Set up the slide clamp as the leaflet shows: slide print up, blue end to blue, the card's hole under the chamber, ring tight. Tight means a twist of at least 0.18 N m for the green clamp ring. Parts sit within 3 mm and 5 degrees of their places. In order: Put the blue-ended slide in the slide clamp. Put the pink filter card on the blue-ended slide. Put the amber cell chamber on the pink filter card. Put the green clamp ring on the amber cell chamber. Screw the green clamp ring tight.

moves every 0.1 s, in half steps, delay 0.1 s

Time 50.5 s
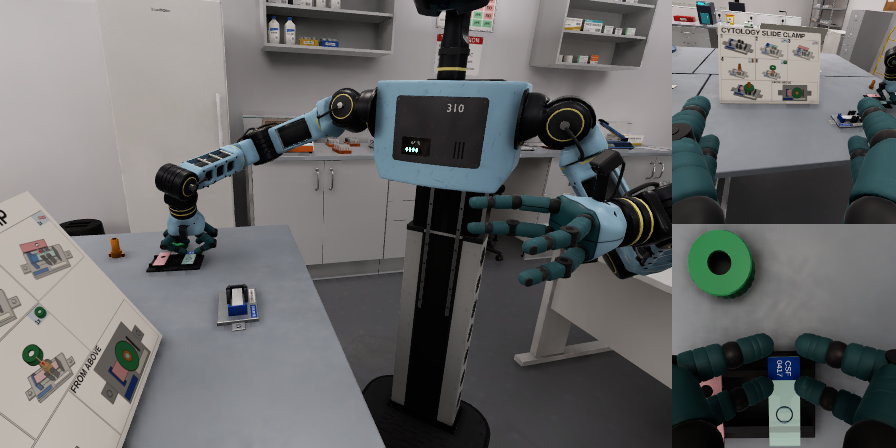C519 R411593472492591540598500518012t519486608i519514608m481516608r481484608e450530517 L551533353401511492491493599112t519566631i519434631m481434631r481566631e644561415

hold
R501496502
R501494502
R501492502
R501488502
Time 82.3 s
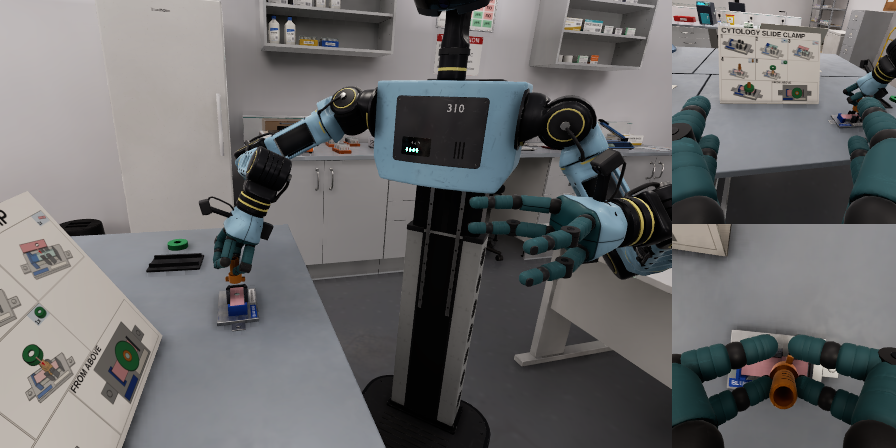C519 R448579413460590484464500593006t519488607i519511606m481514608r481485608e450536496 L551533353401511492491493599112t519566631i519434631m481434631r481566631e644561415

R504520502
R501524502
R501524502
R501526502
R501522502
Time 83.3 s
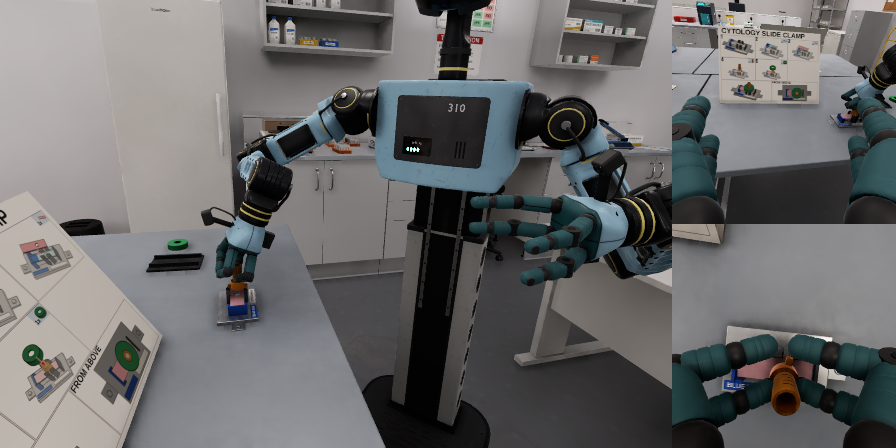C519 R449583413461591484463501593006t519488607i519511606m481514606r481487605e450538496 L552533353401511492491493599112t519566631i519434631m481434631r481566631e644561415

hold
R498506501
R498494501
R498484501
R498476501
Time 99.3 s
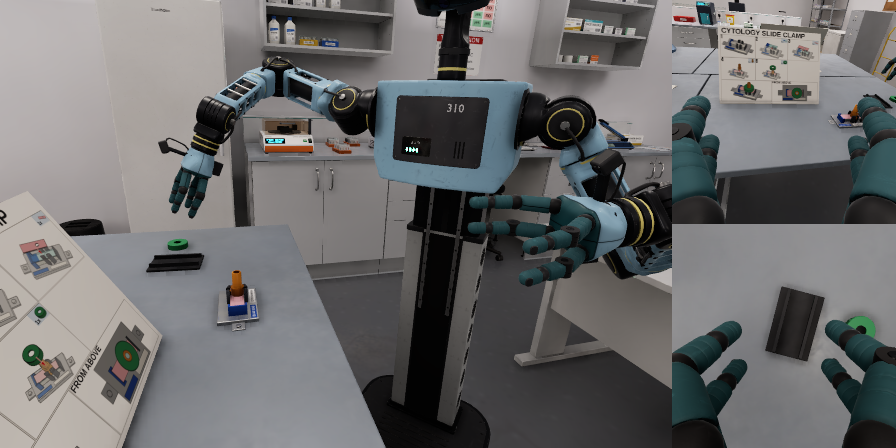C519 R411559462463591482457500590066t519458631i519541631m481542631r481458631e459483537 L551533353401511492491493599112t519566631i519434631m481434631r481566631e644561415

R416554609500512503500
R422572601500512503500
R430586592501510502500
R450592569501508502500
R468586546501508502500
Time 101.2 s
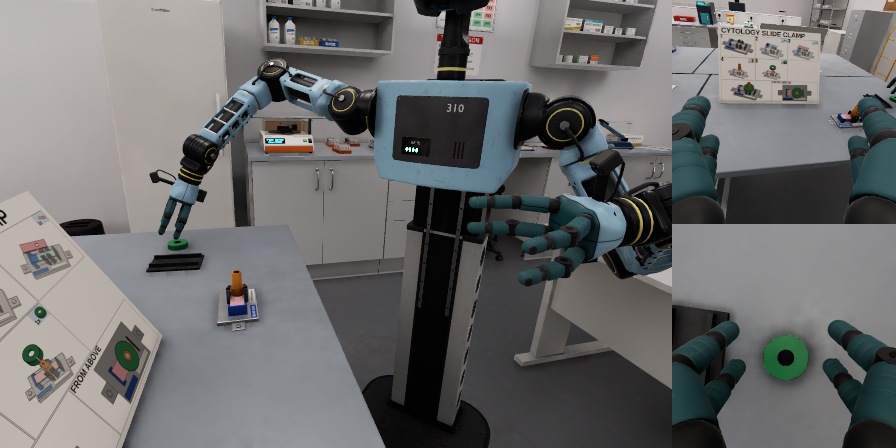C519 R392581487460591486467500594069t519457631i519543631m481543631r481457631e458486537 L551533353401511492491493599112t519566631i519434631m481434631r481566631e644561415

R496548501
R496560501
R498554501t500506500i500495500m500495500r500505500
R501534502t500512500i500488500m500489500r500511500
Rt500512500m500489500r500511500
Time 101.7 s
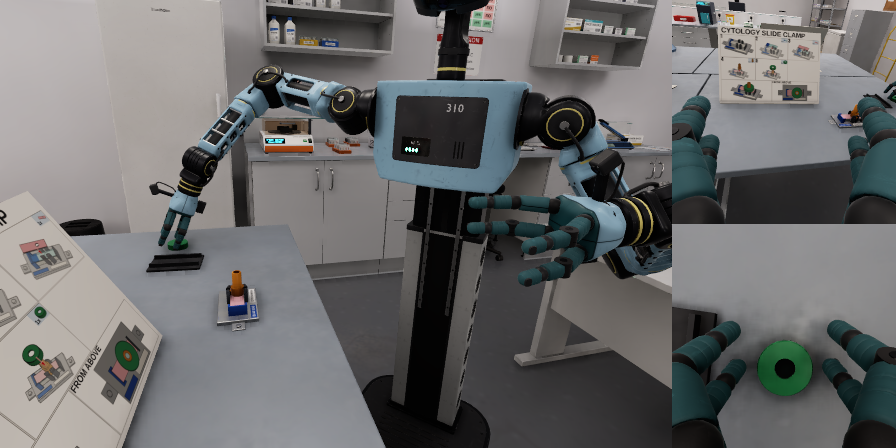C519 R391589486461591486467500594068t519458631i519542631m481542631r481458631e455490535 L551533353401512492491493599112t519566631i519434631m481434631r481566631e644561415

Rt500501500i500498500m500498500r500502500
Rt500504499i500494499m500493499r500507499
Rt500509499i500487498m500486498r500514498
Rt500514497i500481496m500481496r500519496
Rt500510498
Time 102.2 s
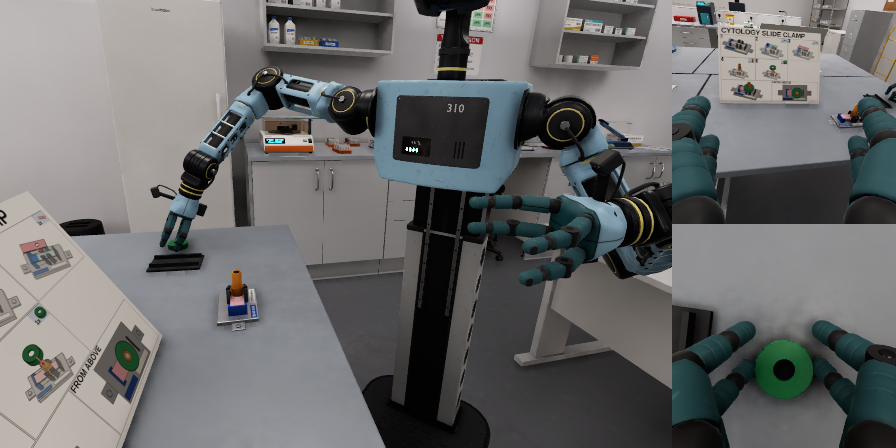C519 R391591487460591486467500594038t519473630i519527630m481532631r481468631e454491535 L551533353401511492491493599112t519566631i519434631m481434631r481566631e644561415

Rt500496501i500506501m500497500r500503500
R501492502m500497500
R503484500m500496500r500504500
R503468500i500505501
R503452500m500494500r500506500
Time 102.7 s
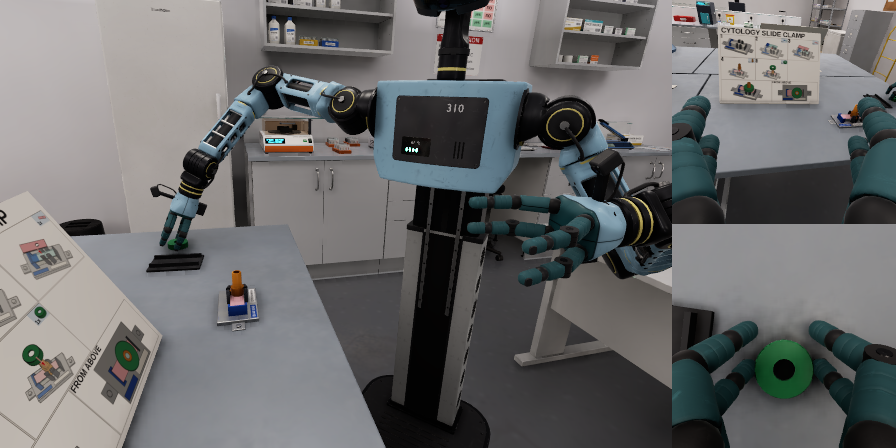C519 R391591487461591486467500594039t519472631i519527631m481532631r481468631e455491535 L551533353401511492491493599112t519566631i519434631m481434631r481566631e644561415

R503444500501498502500
R503442500m500493499r500507499
R503458500m500492499
R501476502500500500500r500508499
Rm500491499r500508499
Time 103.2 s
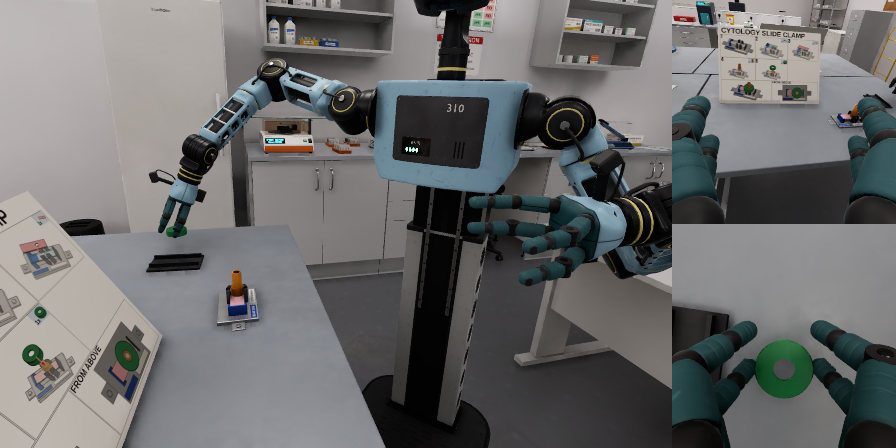C519 R391581487460591486466499594041t519471631i519529631m481532632r481468632e457486537 L551533353401511492491493599112t519566631i519434631m481434631r481566631e644561415

Rm500491498r500509498
Rm500490498
Rr500510498
R512488490500492500500m500490498
R530470471500478500500m500489498r500511498e512490511
R551456446500464500500
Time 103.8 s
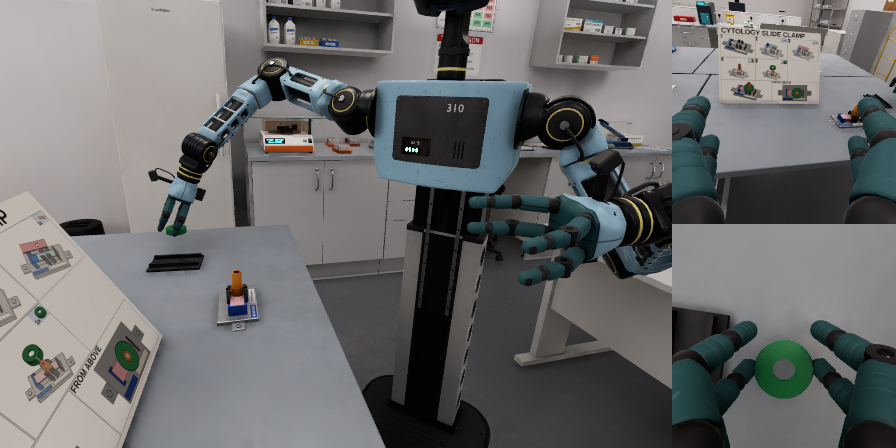C519 R391580486460591486466499594041t519471631i519529631m481532631r481468631e458485537 L551533353401511492491493599112t519566631i519434631m481434631r481566631e644561415

R571454422500456500500m500488498r500512498
R585460408500454500500
R592468398499454498500m500487497r500513498
R597474394499456498500
R596478392497456500500r500514498
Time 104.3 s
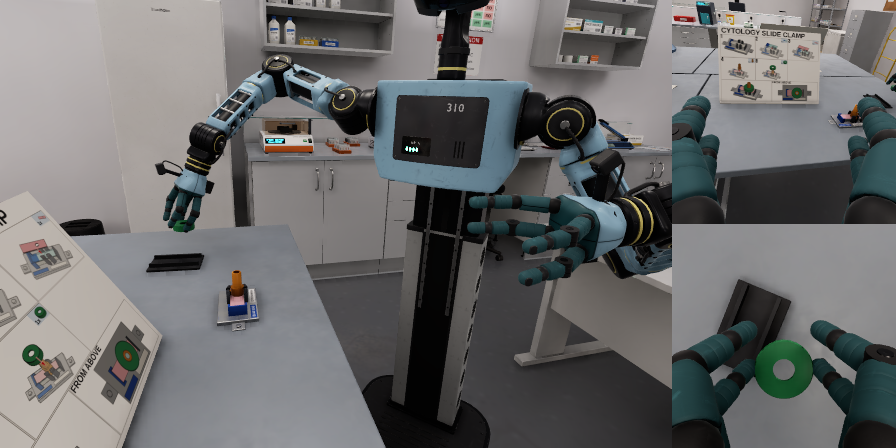C519 R404572472465591476442499581041t519471631i519529631m481531631r481468631e460483539 L551533353401511492491493599112t519566631i519434631m481434631r481566631e644560415

R596480392497458500500m500486497
R596482392499458498500r500515497
R597484391499458498500
R597486391500458500500m500485497r500516497
R596488392498458501500
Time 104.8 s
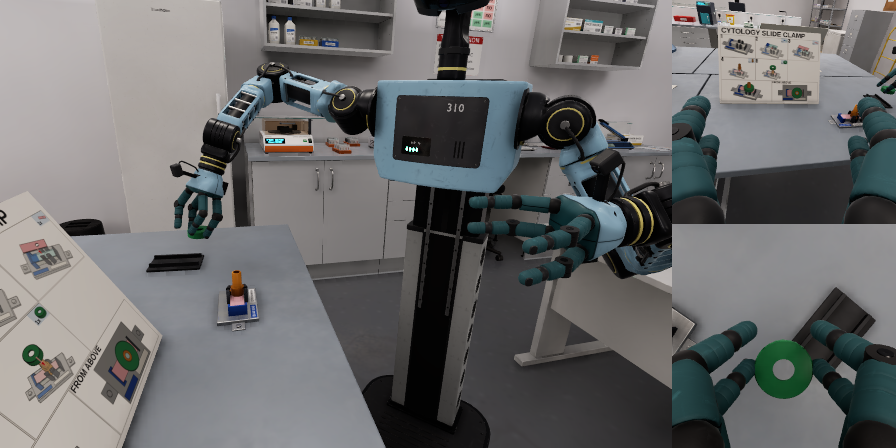C519 R422569449474591467421500561041t519471631i519529631m481531631r481468632e455488535 L551533353401511492491493599112t519566631i519434631m481434631r481566631e644560415

R596490392497458500500r500517496
R596490392497458500500m500484496
R596492392499456498500r500518496
R592494395500454500500m500483496
R587498401499452498500r500518496e484600407
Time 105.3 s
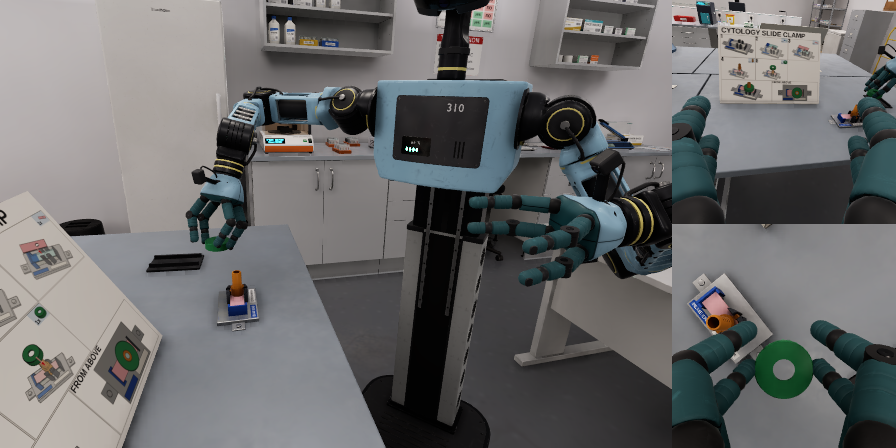C519 R440567427485591461407500536041t519471631i519529631m481531631r481469631e447506525 L551533353401512492491493599112t519566631i519434631m481434631r481566631e644560415

R571506419497456500500e493574424
R550520447497466500500m500482496r500519495e497544448
R527524473498478501500e500526472
Rm500481496r500520495
R504508499
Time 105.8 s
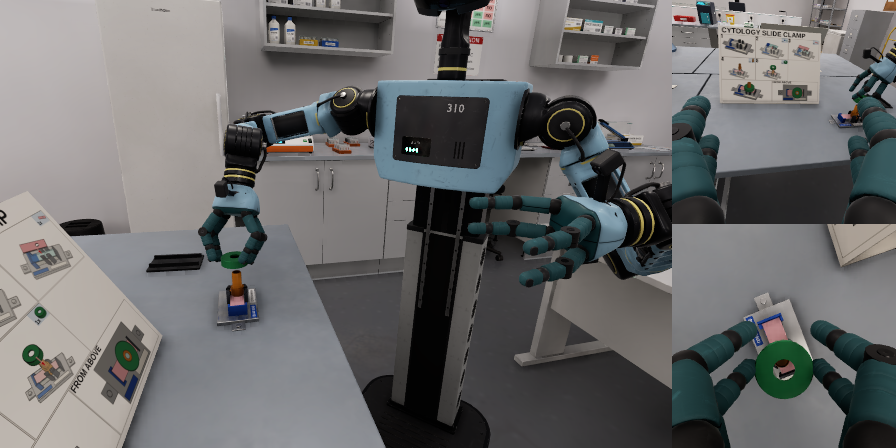C519 R453569412496591458400500510041t519471631i519529631m481531631r481469631e445521511 L551533353401511492491493599112t519566631i519434631m481434631r481566631e644561415

Rr500520495
Rm500480495r500521495
R501500502
Rm500479495
Rr500522494
Rm500478495
R501500504
hold
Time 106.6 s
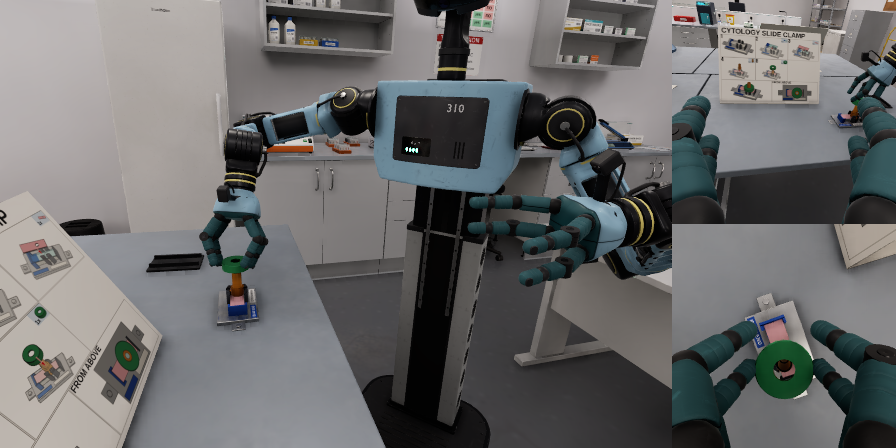C519 R454571411497590458400500508041t519471631i519529631m481531631r481469631e445522511 L551533353401511492491493599112t519566631i519434631m481434631r481566631e644561415

Rm500477494r500523494
hold
Rm500476494
Rr500524494
R501500502r500524493
R502510499m500475493
R502522499r500525493
R502532499
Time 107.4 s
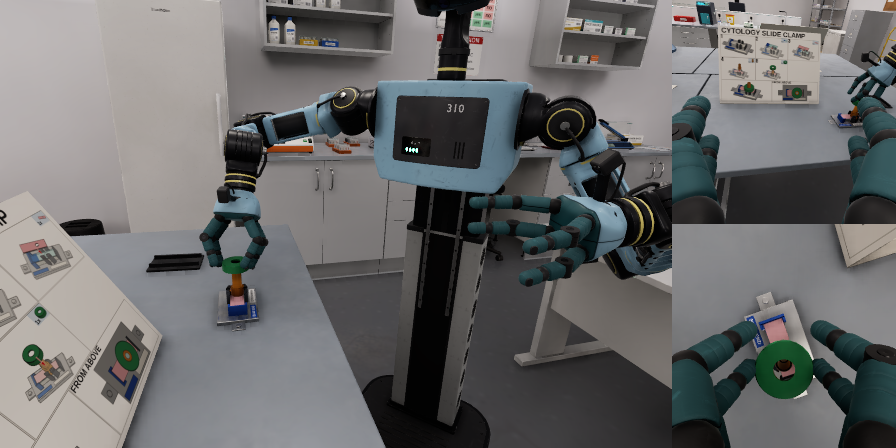C519 R454571412497591458400500508041t519471631i519529631m481531631r481469631e445521511 L551533353401511492491493599112t519566631i519434631m481434631r481566631e644561415

R500534500m500474493
R500536500
R500538503r500526492
R501536502m500473492
R503530503
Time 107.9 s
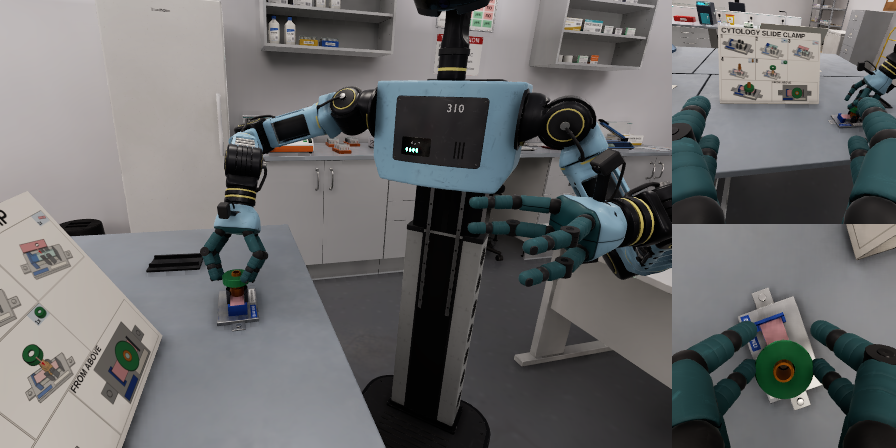C519 R453579411497591458400500508041t519471631i519529631m481531631r481469631e446524511 L551533353401511492491493599112t519566631i519434631m481434631r481566631e644561415

R501520502r500527492
hold
Rm500472492r500527492
Rm500472491
Rm500471491
hold
R501500502500498500500t500489500i500511500m500481495r500516496
R501498502501496502500m500483495r500514496
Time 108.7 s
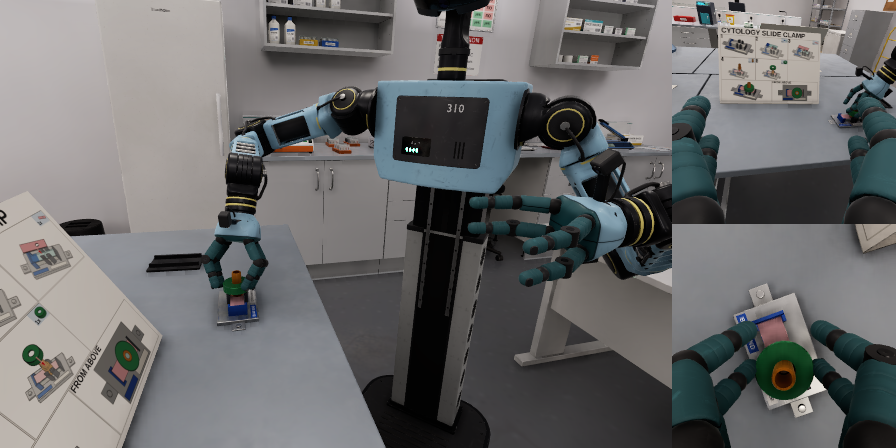C519 R453582411497591458400500508041t519471631i519529631m481531631r481470631e446525511 L551533353401511492491493599112t519566631i519434631m481434631r481566631e644561415

R501500504508496501500m500485496r500513497
R502502509524500498500t500496500m500486496r500512497
R502504512539504497500m500488497r500510497
R504504515549504497500m500490497r500509498
R504506517552502497500i500501500m500492498r500507498
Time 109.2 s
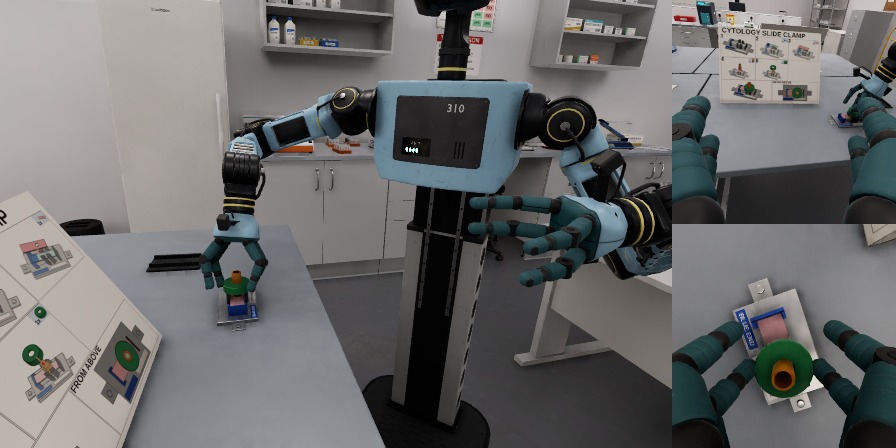C519 R453583412498594466400500507063t519460631i519539631m481531631r481468631e446527507 L551533353401511492491493599112t519566631i519434631m481434631r481566631e644561415

R504504520554500497500m500493498r500506499
R503504516546482499500t500501500i500498500m500494500r500505500
R502500509531448503500t500505500i500491500m500493500r500507500
R503502503515416503500t500510499i500485498m500490498r500511498
R501500502505396503500t500504500i500497500m500509501r500491501
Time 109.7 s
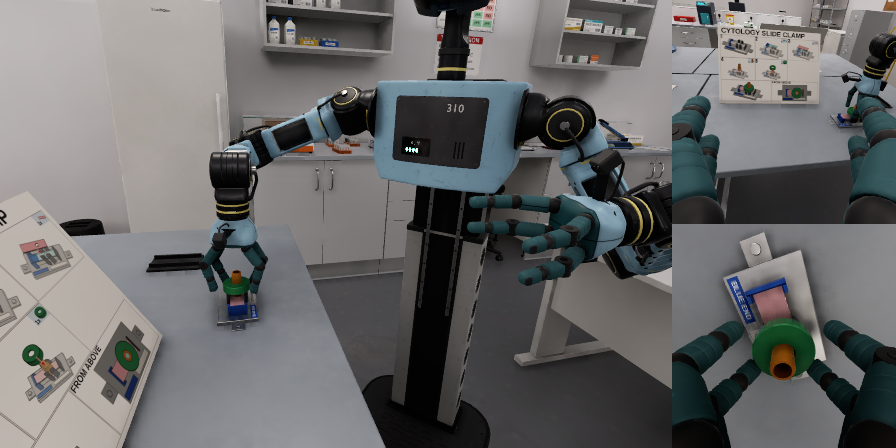C519 R454584415500600498400500499060t519461631i519538631m481527630r481473630e447530493 L551533353401511492491493599112t519566631i519434631m481434631r481566631e644561415

R501500502501388502500i500502500m500511501r500489501
R500500500500386500500m500513501r500487501
R500500500500402500500t500511500i500495500m500501500r500504500
R501500502500432500500i500490500m500501500r500511500
R501498502500464500500t500502499i500495499m500493499r500506499
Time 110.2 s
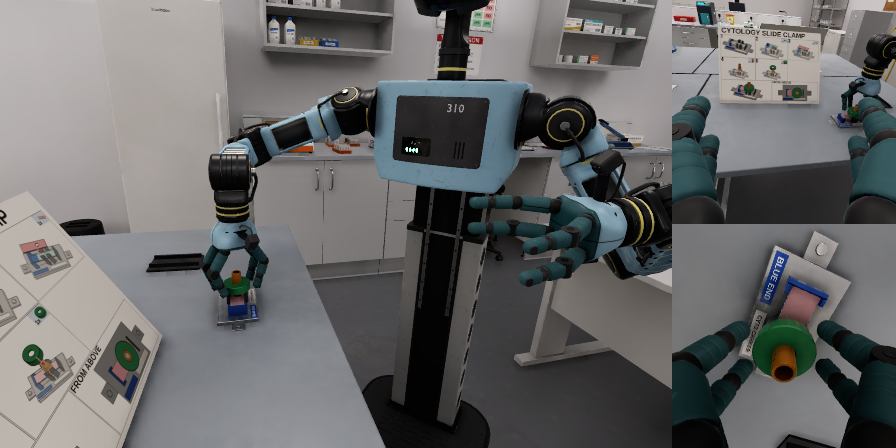C519 R454584415500600500426500433050t519467631i519533631m481536631r481465631e446529492 L551533353401511492491493599112t519566631i519434631m481434631r481566631e644561415

Rt500501500i500497500m500496500r500504500
Rt500502500i500499500m500498500r500502500
Rt500508499i500492499m500494499r500509498
Rt500511497i500486497m500488498r500515496
Ri500486497m500488498r500515496
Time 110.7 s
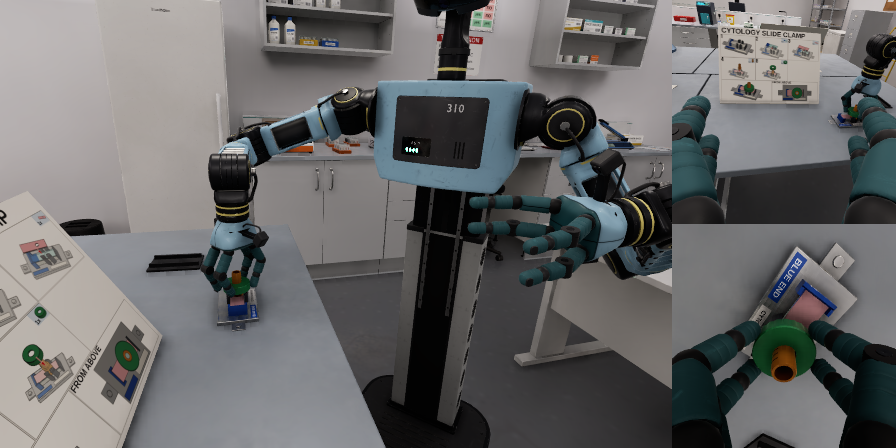C519 R454584415500600500437500422036t519475631i519527631m481531631r481473631e446528492 L551533353401511492491493599112t519566631i519434631m481434631r481566631e644561415

R498500501500508500500t500510497i500484495m500489497r500516495
R498498501500546500500m500490498r500515496
R498498501500590500500
R500498500500628500500
R500500503500646500500
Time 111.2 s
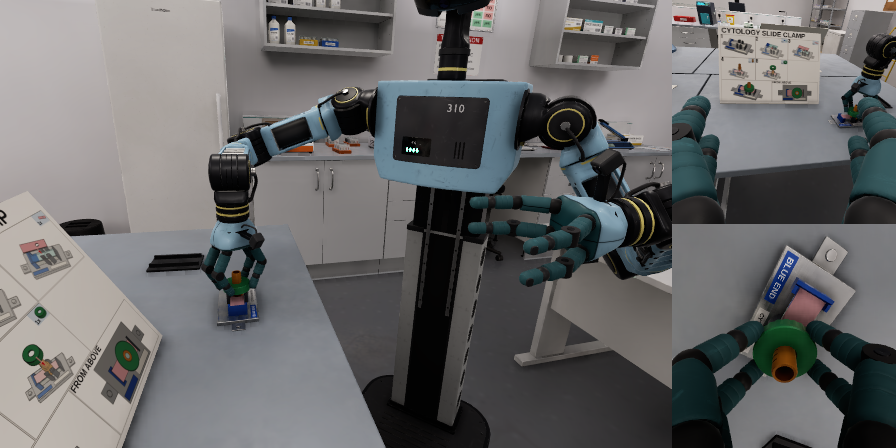C519 R454584415500600500424500435032t519477630i519525630m481527630r481475630e446529492 L551533353401511492491493599112t519566631i519434631m481434631r481566631e644561415

R500500503498652501500
R500500503498652501500
R500498503498652501500
R500498503500652500500
R500498503499654498500
